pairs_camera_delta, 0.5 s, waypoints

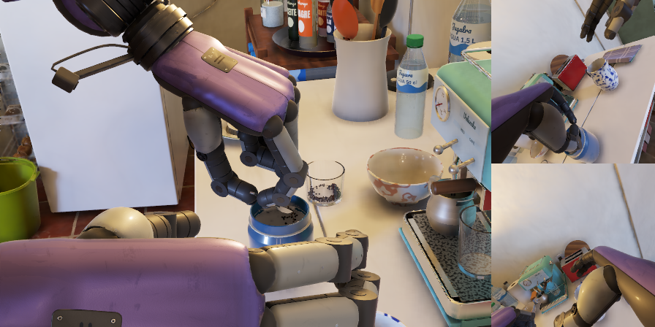R 12 71 524, 41 -6 91, 90 15 -40, 132, tips 26 3 218, 41 161 219, 11 161 219, -17 71 116, -37 69 104. L 21 52 828, 21 83 52, -90 -5 44, 0, tips 28 -67 195, 32 -95 198, 11 -79 110, -17 -76 98, -39 -74 89. Camera 1439, -7 -86 -50

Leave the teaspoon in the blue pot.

R: position x=+0 y=+1 z=+1 rotation rx=+0.0 ry=+0.0 rz=+0.1 grip=+1 thumb thumb_x=+0 thumb_y=+0 thumb_z=+0 index index_x=+0 index_y=+0 index_z=+0 middle middle_x=+0 middle_y=+0 middle_z=+0 ring ring_x=+0 ring_y=+0 ring_z=-1 little little_x=+0 little_y=+0 little_z=+0 | L: position x=+24 y=-29 z=+26 rotation rx=-30.0 ry=-7.9 rz=+16.9 grip=+1 thumb thumb_x=+2 thumb_y=-7 thumb_z=-3 index index_x=+1 index_y=+8 index_z=-4 middle middle_x=+0 middle_y=+0 middle_z=+0 ring ring_x=+0 ring_y=+0 ring_z=-1 little little_x=+1 little_y=+0 little_z=+0
